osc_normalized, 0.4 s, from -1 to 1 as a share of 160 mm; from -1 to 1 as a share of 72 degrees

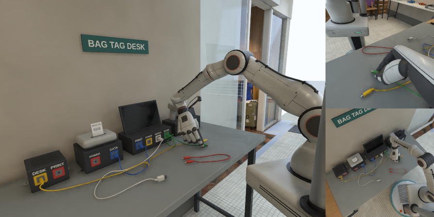R 498 210 871, -12 -45 -88, -88 46 -11, 0, tips 21 53 176, 23 78 178, 9 64 89, -14 60 79, -31 59 72. Base. Camera -337 626 1268, 95 -23 -20, -25 -97 -5

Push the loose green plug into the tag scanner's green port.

[0.003, 0.004, 0.016, 0.000, 0.000, 0.000, 1.00, -0.001, -0.024, 0.005, -0.008, 0.023, 0.010, 0.000, -0.001, -0.006, 0.000, 0.000, 0.000, 0.000, 0.000, 0.000, 0.000, 0.000, 0.000]
